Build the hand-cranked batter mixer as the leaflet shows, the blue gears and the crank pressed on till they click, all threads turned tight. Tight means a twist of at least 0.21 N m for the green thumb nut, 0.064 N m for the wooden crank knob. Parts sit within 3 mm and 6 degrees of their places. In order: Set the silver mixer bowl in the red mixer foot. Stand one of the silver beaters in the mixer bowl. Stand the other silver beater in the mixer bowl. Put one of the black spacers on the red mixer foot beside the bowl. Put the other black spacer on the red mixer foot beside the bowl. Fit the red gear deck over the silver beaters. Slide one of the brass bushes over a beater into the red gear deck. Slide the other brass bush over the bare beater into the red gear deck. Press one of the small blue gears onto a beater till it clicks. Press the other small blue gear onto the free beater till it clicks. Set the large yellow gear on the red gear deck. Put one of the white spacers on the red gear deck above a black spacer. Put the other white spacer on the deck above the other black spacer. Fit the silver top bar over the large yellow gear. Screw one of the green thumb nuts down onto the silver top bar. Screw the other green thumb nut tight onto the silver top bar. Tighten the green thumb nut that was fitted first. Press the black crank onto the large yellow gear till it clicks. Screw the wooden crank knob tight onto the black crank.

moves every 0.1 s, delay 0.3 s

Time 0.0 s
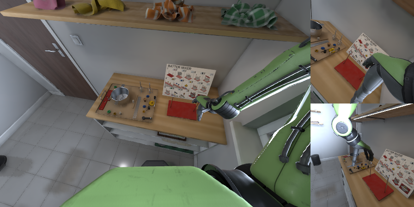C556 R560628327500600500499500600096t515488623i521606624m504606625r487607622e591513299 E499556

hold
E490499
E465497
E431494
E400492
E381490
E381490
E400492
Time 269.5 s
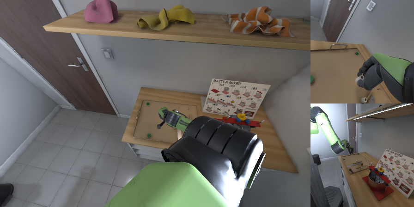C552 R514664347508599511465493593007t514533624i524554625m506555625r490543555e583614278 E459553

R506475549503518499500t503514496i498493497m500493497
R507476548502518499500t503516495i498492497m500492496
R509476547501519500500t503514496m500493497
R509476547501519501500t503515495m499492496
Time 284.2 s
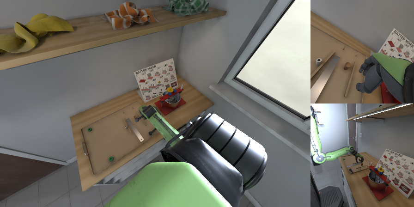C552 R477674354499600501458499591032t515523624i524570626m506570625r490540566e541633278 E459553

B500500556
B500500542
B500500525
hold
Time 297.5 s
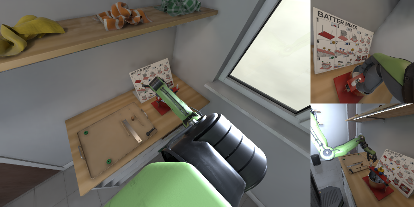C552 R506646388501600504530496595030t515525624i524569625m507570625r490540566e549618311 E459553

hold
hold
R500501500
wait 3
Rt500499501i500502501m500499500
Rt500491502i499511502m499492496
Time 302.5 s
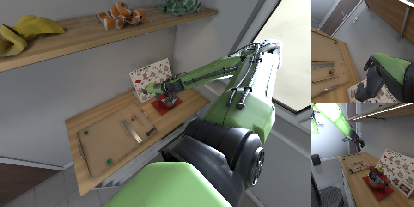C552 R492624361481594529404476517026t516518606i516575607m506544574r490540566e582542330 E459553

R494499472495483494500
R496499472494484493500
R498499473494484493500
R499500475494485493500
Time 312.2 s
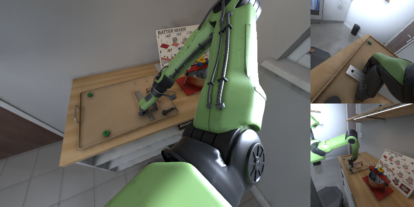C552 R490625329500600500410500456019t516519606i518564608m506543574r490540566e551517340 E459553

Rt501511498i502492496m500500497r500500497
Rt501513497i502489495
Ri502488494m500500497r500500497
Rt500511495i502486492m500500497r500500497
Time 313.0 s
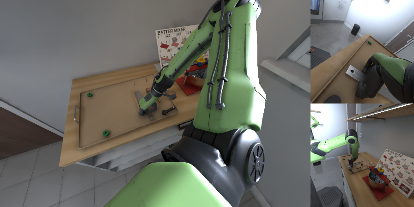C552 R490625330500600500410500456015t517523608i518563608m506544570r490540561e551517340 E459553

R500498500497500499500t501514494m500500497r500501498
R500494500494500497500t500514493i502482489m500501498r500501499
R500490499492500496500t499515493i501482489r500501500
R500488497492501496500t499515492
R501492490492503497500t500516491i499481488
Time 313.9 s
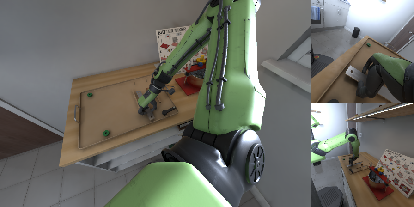C552 R490621328506599487409500458015t517524609i518563608m506544565r490542558e548514339 E459553

R500506495503502501500t500517492i504482490
Rt499506498i501492497
R501504499t499499501i500500499
Rt499498500i500502500
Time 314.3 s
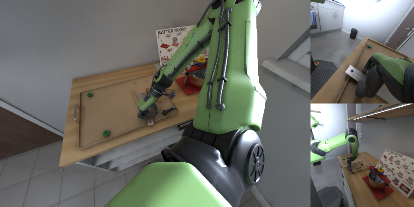C552 R491621321507598481407500464015t518524609i518563608m506544565r490542558e549515339 E459553

Rt499496500i500503500
Rt499495500i499505501
Rt496491500i498513499m500499504r500499503
Rt498496499i499511500m500500506r500499505
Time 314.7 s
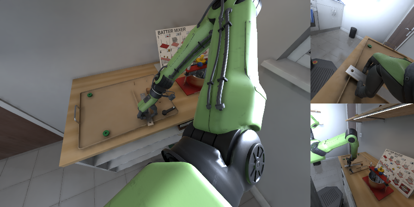C552 R490622321506598484407500464016t518523609i518564607m506544565r490542558e550516339 E459553

Rt499499498i499507499m500500506r500499506
Rt501502498i500501500m500500505r500499505
hold
Rt500501499m500500502r500500502
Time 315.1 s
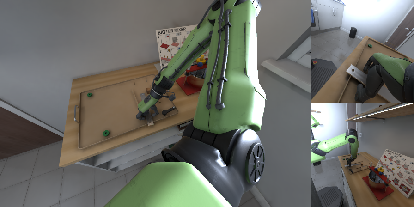C552 R491623321506598484407500464030t515515609i516575608m506544568r490541560e550516339 E459553

Rm500500501
Rm500500501
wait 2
R500496500e499495500
R500488500e499487500
R500481500e499481500
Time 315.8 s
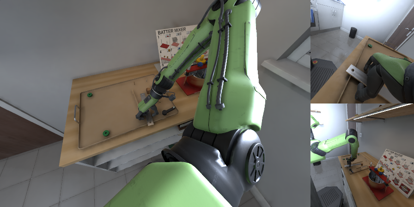C552 R491623321506598484407500464028t516517606i516576608m506544574r490540566e550516339 E459553

R501480499e500480500
R501485500e500485501
hold
hold
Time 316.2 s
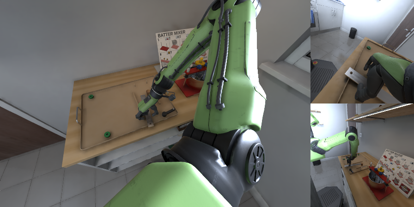C552 R491623321506598484407500464028t516517606i516576608m506544574r490540566e550517339 E459553

hold
hold
hold
Rt500499502i500502503m500500502
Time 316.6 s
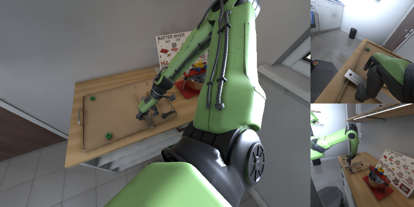C552 R491623321506598484407500464028t516517606i516576608m506544574r490540566e550517339 E459553

Rt502494510i501509512m499502516
Rt502484516i503520516m498519539
Rt498476514i504524512m499543546
Rt498478507i506518504m501554532
Rt500487501i505508500m502543512
Rt499494499m501525502
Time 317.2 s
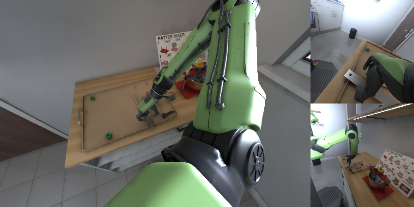C552 R491623321506598484407500464041t518511616i517588620m505546593r490540566e550516339 E459553

Rt499498499
Rm500504500
hold
Rt500506501i500496501m500498499
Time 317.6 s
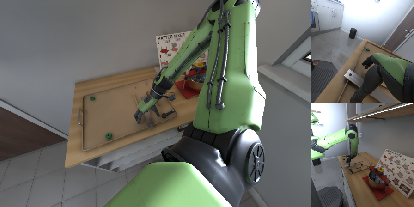C552 R491623321506598484407500464096t516489623i523606624m506602626r490540566e550516339 E459553

R497494502502496501500t500516501i500485501m500489499
R494486506504492502500t500517501i500485501m500488500
R491480514507489504500t500514500i500488500m500487500
R490479521510488505500t500514500i500489500m500487500
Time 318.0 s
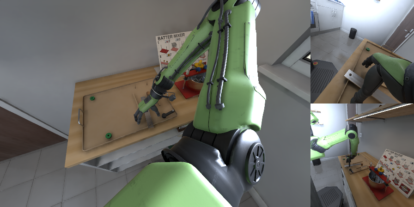C552 R491623321506598484407500464096t515489623i523605624m506606625r490540566e550516339 E459553

R493488521509492505500t500508500i500488500m500488500
R496500515507499503500t500508500i500489500m500488500
R499508507504506501500i500495500m500495500
R500509503502509500500i500497500m500495500
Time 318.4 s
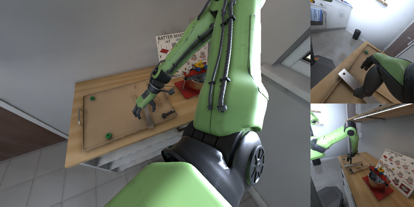C552 R488616326503600494412499452064t515509624i523587625m506590625r490540566e548510337 E459553

R500508500500510500500t500505500i500497500
R500507499500509500500t500500501i500499500m500499500
R499504500500506500500t500506499i500497499m500497499
Rt500499500i500501500m500499500
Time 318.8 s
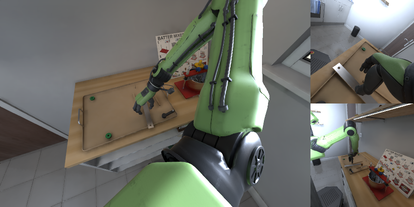C552 R487618331500600500410500456047t515516624i523577625m506579625r490540566e549511337 E459553

R499500500500501500500
hold
hold
R501496500e501497500
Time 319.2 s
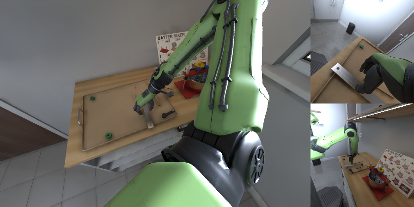C552 R486619331500600500407500464040t515520624i523574625m506576625r490540566e551513337 E459553

R500490500e501491500
R500486500e501486500
R500487499e500488500
hold
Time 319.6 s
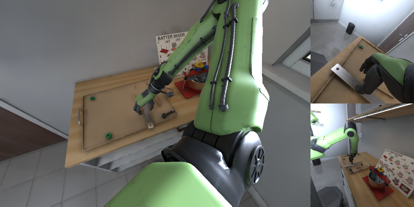C553 R487619331500600500407500464043t515518624i523576625m506577625r490540566e551514337 E459553

hold
hold
hold
R500500500
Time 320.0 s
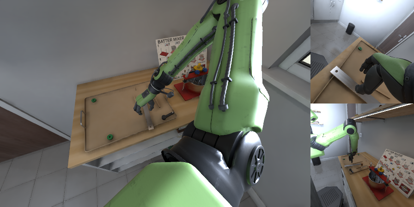C552 R487620331500600500407500464043t515518624i523576625m506577625r490540566e551513338 E459553

R501505500500503500500
R503510501500507501500
R504512500500508501500
R504510500500506500500
R502506500
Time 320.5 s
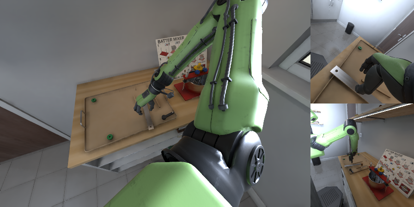C552 R487621331500600500406500467043t515518624i523576625m506577625r490540566e551514338 E459553

hold
hold
R500500500
hold
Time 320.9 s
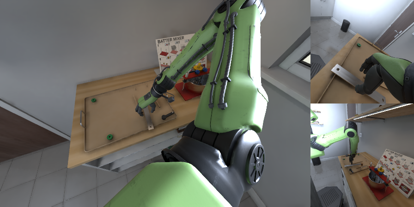C552 R488624331500600500404500474043t515518624i523576625m506577625r490540566e554518339 E459553

R500501500
R501501501
R501501501
hold
R500500500
hold
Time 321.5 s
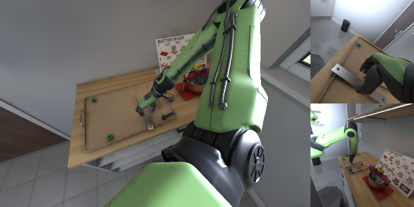C552 R488625331500600500404500473043t515518624i523576625m506577625r490540566e554518339 E459553

hold
R500505500e499505500
R500513500e499512500
R500519500e499519500
R499519500e499519500
R499514500e499515500
